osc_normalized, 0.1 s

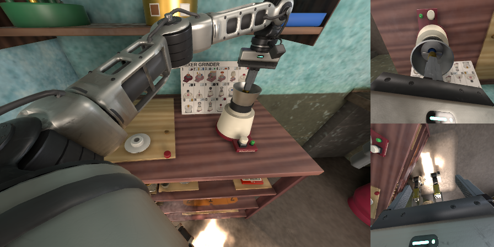R 377 -145 257, 0 0 -100, 0 -100 0, 110. L 585 171 232, 0 0 -100, -47 88 0, 0. Head 42 42. Camera 103 56 435, 56 50 -66, 66 -75 0

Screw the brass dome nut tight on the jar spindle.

[0.000, 0.000, 0.000, 0.000, 0.000, 0.000, -1.00, 0.000, 0.000, 0.000, 0.000, 0.000, 0.000, 1.00, 0.000, 0.000]
